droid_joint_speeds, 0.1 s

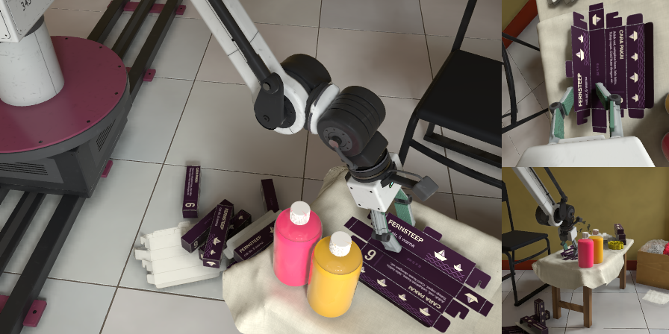R joints 28 81 137 10 65 -1, 868 -397 340, 44 -6 -89, -44 -88 -16, 42. Torso joints 17. Camera 699 -933 1028, -11 68 -72, 99 15 -1

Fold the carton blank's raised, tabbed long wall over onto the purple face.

[0.16, 0.05, 0.01, 0.64, 0.08, -0.15, 0.66, 0.000]
